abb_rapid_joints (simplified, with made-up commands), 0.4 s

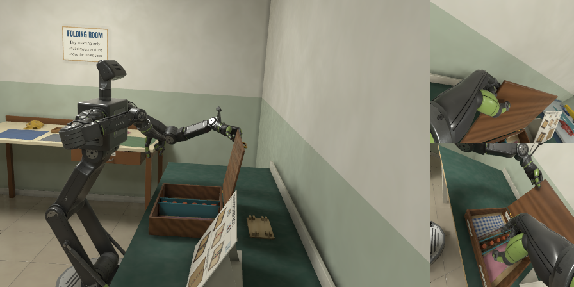R joints 85 80 -69 132 97 -65 4, 362 -223 305, 1 1 -100, 66 76 1, 31, tips 15 15 124, 15 78 125, 6 43 75, -10 40 66, -21 39 59. L joints 61 10 -24 60 69 -45 42, 720 20 366, 13 -96 -26, -99 -13 -3, 12, tips 15 -28 124, 15 -66 126, 6 -44 74, -10 -40 66, -21 -39 59. Torso joints 476. Base. Camera 826 -1886 777, -10 97 -23, 99 12 6
T_ROB_R: MoveAbsJ [84.6,80.0,-68.7,132.3,97.2,-65.0,4.5], v10, fine, tool0;
T_ROB_R: g_MoveTo 30.6;
T_ROB_R: Set_thumb [14.8,15.2,124.1];
T_ROB_R: Set_index [15.3,78.3,125.0];
T_ROB_R: Set_middle [6.3,43.3,74.6];
T_ROB_R: Set_ring [-9.9,40.3,65.8];
T_ROB_R: Set_little [-21.1,39.0,59.4];
T_ROB_L: MoveAbsJ [60.6,10.2,-24.2,59.9,69.4,-44.6,42.3], v10, fine, tool0;
T_ROB_L: g_MoveTo 11.7;
T_ROB_L: Set_thumb [14.9,-28.2,124.4];
T_ROB_L: Set_index [15.3,-66.1,125.9];
T_ROB_L: Set_middle [6.2,-43.7,74.4];
T_ROB_L: Set_ring [-10.0,-40.2,65.9];
T_ROB_L: Set_little [-21.4,-39.0,59.4];
Set_torso [475.8];
Set_base [0.0,0.0,0.0];

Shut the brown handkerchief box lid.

T_ROB_R: MoveAbsJ [84.6,80.1,-68.6,132.4,97.2,-65.0,4.5], v10, fine, tool0;
T_ROB_R: g_MoveTo 30.4;
T_ROB_R: Set_ring [-10.0,40.1,64.9];
T_ROB_R: Set_little [-20.8,39.0,59.5];
T_ROB_L: MoveAbsJ [56.4,12.3,-24.3,69.2,67.8,-44.3,44.1], v100, fine, tool0;
T_ROB_L: g_MoveTo 11.5;
T_ROB_L: Set_thumb [14.7,-28.1,124.0];
T_ROB_L: Set_index [15.2,-65.4,125.5];
T_ROB_L: Set_middle [6.1,-43.8,74.7];
T_ROB_L: Set_ring [-10.0,-40.2,65.6];
T_ROB_L: Set_little [-21.2,-39.0,59.4];
Set_base [0.1,-0.1,0.0];
